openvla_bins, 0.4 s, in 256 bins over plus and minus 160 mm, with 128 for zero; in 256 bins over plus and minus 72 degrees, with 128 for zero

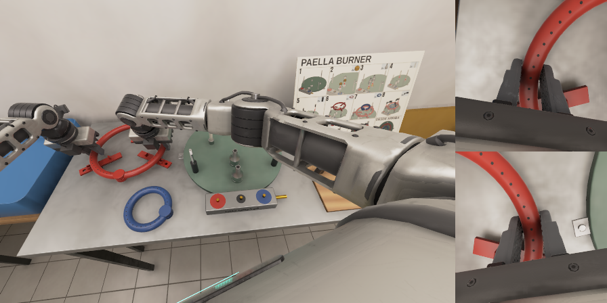R -227 -17 601, -1 39 92, 100 -3 3, 23. L -453 1 587, -4 39 92, 99 -13 10, 23. Base. Head -22 52. Camera 1340, 0 -62 -78

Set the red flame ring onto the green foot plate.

171 98 96 128 128 128 0 170 99 96 128 128 128 1 128 128 128 128 128
